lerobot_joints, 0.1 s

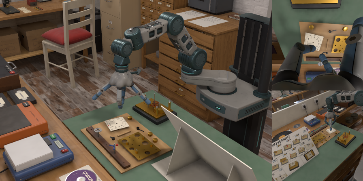R joints 46 -50 30 77 -6 68 -40, 640 -65 953, 7 5 -100, 64 77 8, 23, tips 0 -21 157, 124 0 138, 0 21 158, -124 0 138. Torso joints 544. Base. Camera 1292 1094 1725, -47 -75 -47, -84 54 -1
{"j1.pos": 45.9, "j2.pos": -50.2, "j3.pos": 30.2, "j4.pos": 77.2, "j5.pos": -6.4, "j6.pos": 68.0, "j7.pos": -39.8, "grip.pos": 14, "thumb_x.pos": 0.0, "thumb_y.pos": -21.0, "thumb_z.pos": 157.4, "index_x.pos": 124.4, "index_y.pos": 0.0, "index_z.pos": 137.8, "middle_x.pos": 0.0, "middle_y.pos": 20.9, "middle_z.pos": 157.6, "ring_x.pos": -124.3, "ring_y.pos": 0.0, "ring_z.pos": 137.5, "t1.pos": 544.4, "forward.pos": 0.0, "left.pos": 0.0, "turn_left.pos": 0.0}

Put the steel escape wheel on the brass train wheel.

{"j1.pos": 40.4, "j2.pos": -46.3, "j3.pos": 38.1, "j4.pos": 64.2, "j5.pos": -1.6, "j6.pos": 71.2, "j7.pos": -48.5, "grip.pos": 14, "thumb_x.pos": 0.0, "thumb_y.pos": -20.9, "thumb_z.pos": 157.0, "index_x.pos": 124.7, "index_y.pos": 0.0, "index_z.pos": 138.3, "middle_x.pos": 0.0, "middle_y.pos": 21.6, "middle_z.pos": 157.6, "ring_x.pos": -124.0, "ring_y.pos": 0.0, "ring_z.pos": 137.2, "t1.pos": 544.7, "forward.pos": 0.0, "left.pos": 0.0, "turn_left.pos": 0.0}
